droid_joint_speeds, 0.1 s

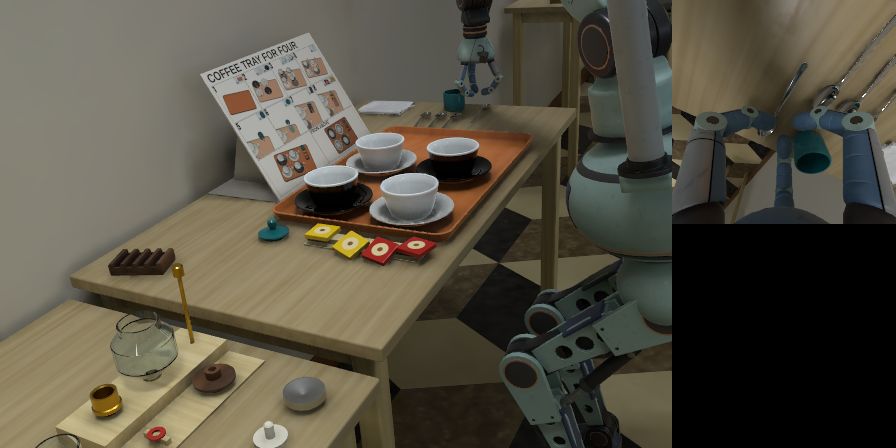R joints 44 35 92 9 46 -52, 370 -378 816, -1 -1 -100, 100 4 -1, 22, tips 0 -19 133, 16 10 132, -16 10 133. Torso joints 190. Base. Camera -246 1337 1305, 49 -77 -41, -86 -49 -11

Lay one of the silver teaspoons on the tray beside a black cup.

[0.05, 0.13, -0.08, 0.02, -0.05, -0.07, 0.84, 0.000, 0.000, 0.000, 0.000, 0.000, 0.000, 0.000, 0.000, 0.000, 0.000, 0.000, 0.000, 0.00]
